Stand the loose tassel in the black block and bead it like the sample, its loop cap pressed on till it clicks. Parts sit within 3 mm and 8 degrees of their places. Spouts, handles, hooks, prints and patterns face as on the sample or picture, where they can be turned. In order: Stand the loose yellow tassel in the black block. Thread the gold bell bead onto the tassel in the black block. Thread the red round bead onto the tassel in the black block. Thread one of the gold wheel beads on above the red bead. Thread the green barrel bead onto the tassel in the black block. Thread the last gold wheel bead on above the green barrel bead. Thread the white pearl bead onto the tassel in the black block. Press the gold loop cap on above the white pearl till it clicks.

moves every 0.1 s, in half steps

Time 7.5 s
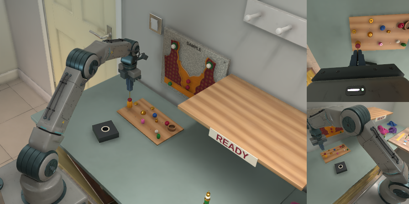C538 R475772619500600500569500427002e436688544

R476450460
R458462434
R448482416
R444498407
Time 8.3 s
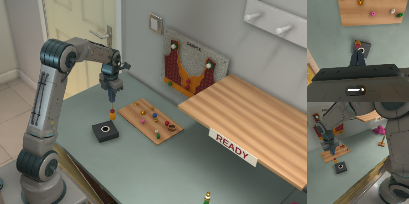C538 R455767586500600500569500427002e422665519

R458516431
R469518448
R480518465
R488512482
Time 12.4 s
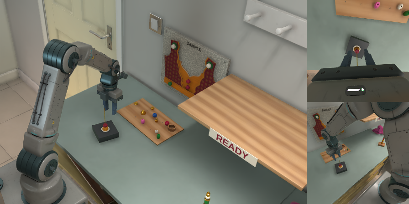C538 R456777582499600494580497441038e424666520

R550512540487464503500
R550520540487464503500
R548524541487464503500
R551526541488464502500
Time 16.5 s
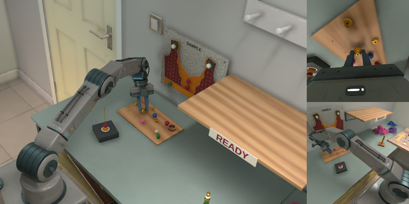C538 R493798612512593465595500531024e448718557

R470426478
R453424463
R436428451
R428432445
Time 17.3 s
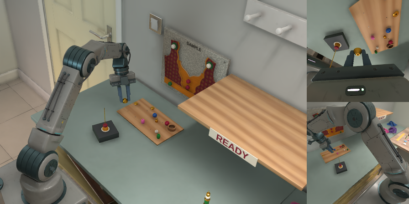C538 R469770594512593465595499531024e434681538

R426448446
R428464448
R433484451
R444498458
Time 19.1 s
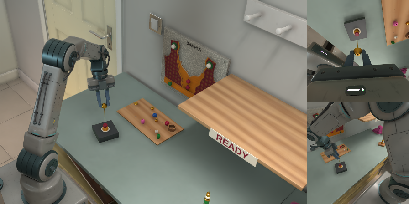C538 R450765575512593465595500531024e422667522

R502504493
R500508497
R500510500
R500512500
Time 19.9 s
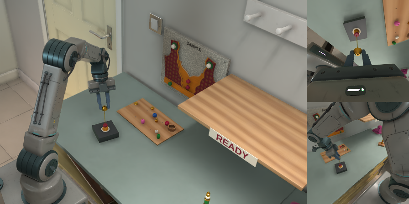C538 R450767575512593464595500531024e423667522

R502508499
R500516500
R500530500
R500544500
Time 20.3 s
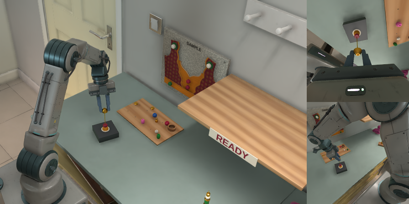C538 R450772574512593464595500531024e423668524

R500552500
R500554500
R500554500
R500554500
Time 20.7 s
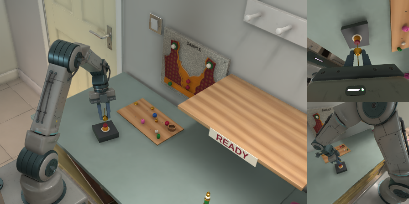C538 R450783574512593464595500531024e425671529

R501546502
R500538500
R500524500
R500516500
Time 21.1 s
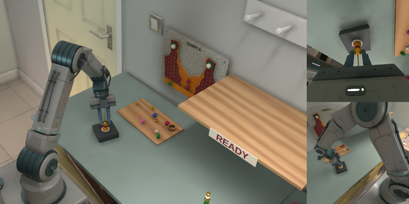C538 R450789575512593464595500531024e427675533

R500506500
hold
hold
R500502500500500500513
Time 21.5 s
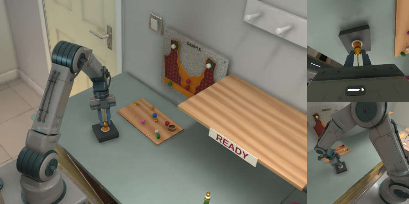C538 R450790574512593465595500531024e427675533

hold
hold
hold
R497498505501498502500
R495496517
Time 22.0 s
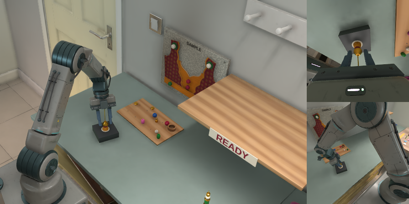C538 R450790575512593465595500531037e427675533

R497494535505496503500
R506492556509492505500
R536492555512488506497
R578498537512486506500
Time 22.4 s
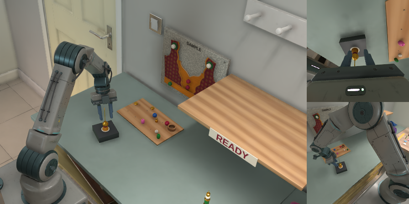C538 R452789584511595470593501536035e429677535

R611506517513486507500
R621508508513486507500
R620506507513486507500
R620506509515486506500
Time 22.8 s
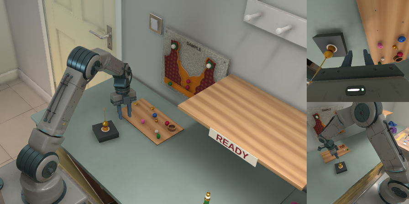C538 R474790587508598480589502545034e441681533

R621508508515486506500
R621508508513486507500
R619506508513486507500
R619506508514486504500
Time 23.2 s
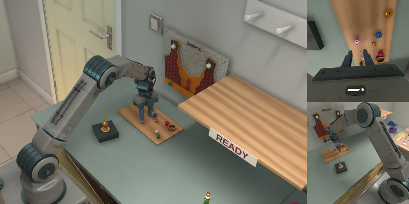C538 R499791590504599490584503554034e456689530

R611510508514488504500
R597520510512490506500
R573524508509492505500
R546524507507494502500
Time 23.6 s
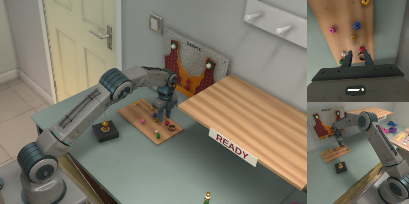C538 R519795592500600498580501560034e468701529

R522514505
R505508503502498499500
hold
hold
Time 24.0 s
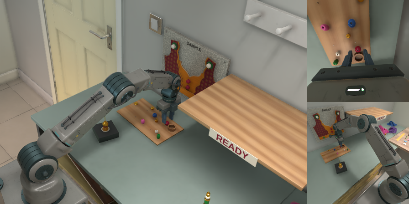C538 R521797592500600500579500562034e470704529

hold
R501504502
R500512503
R500520503
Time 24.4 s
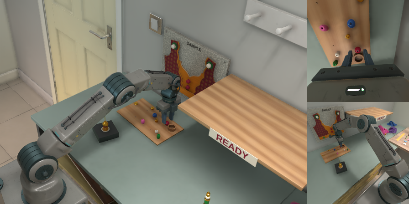C538 R521798593500600500579500562034e470705529

R498526501
R500524500
R500518500
hold
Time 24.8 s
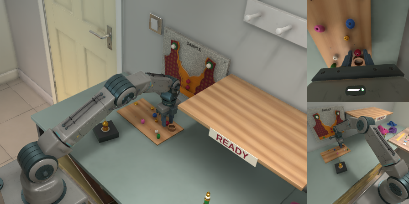C538 R521803593500600500579500562034e471707530

R500502500
hold
hold
R500500500500500500466
hold
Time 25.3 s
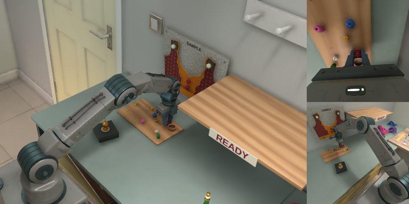C538 R521803593500600500579500562020e471707530

hold
hold
R500494500
R500484500
R497464500500504500500
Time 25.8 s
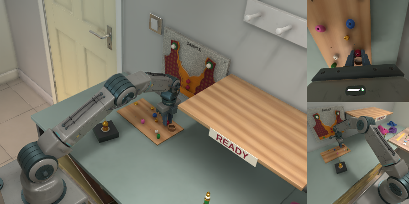C538 R521801593500600500579500562020e471707530

R492442499500512500500
R472430494501520502500
R442430488501526502500
R417436482500528500500
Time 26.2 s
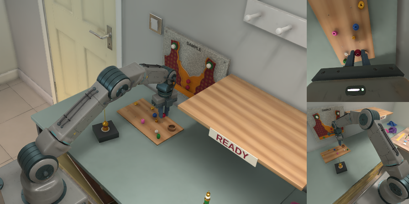C538 R514788591500600501587500550020e465696527

R403440480500530500500
R399446478498530501500
R397448480500530503500
R397448480500530500500
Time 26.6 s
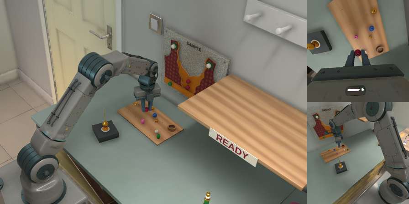C538 R493777587500600500595500530020e451680522

R397448480500530500500
R397448480498530501500
R397448480500530503500
R399454478500528503500
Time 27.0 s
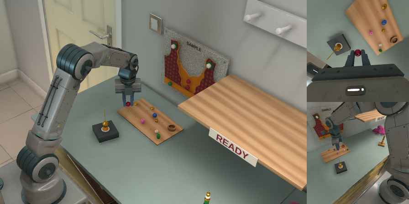C538 R473766582500600500600500509020e436668515

R401464479501528502500
R408480481500526500500
R416494485500524500500
R434504488498518501500
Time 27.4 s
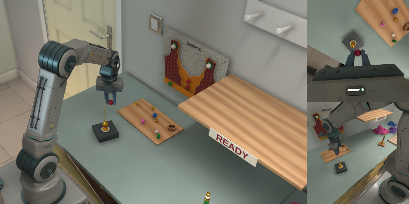C538 R454763578501600500600499492020e424661508

R455508492500512503500
R475506494501506502500
hold
hold
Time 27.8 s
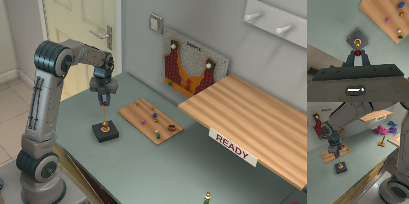C538 R450763577500600501599500488020e421660506

hold
hold
R500500500
R499502498
R499504496
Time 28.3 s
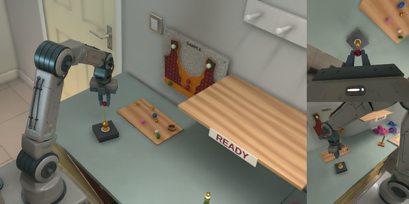C538 R450764577500600500599500488020e421660506

R498504491
R498504488
R498506491
R499510496
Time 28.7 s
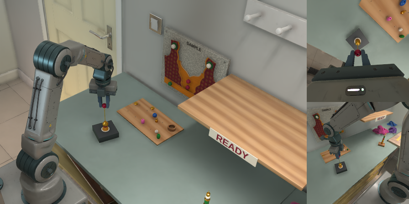C538 R449765575500600501599500488020e421660506

R500512500
R500512500
R500508500
R500504500
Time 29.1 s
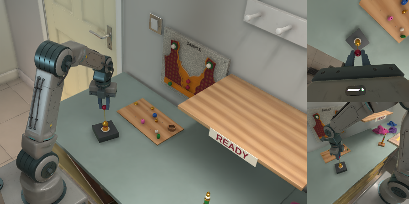C538 R449767575500600501599500488020e421660506

hold
hold
R500508500
R500518500
R500534500
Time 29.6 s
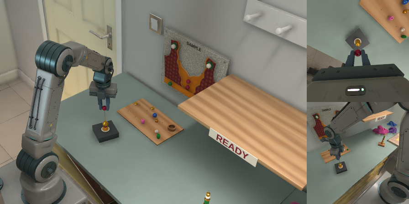C538 R449769576500600500599500488020e422660507

R500546500
R500556500
R500556500
R500548500
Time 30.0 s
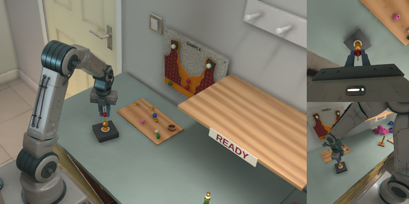C538 R449779576500600500599500488020e426663512

R500540500
R500528500
R500518500
hold
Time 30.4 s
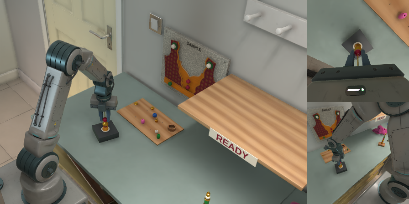C538 R449785576500600500599500488020e428665516

hold
hold
R500502500500500500512
hold
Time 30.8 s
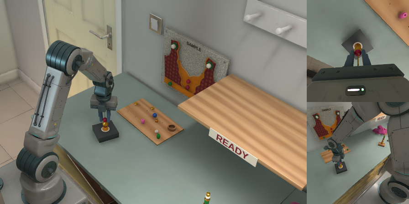C538 R449785576500600501599500488032e428665516

hold
hold
R501498502
R502496509500502500500
R503496520500506500500
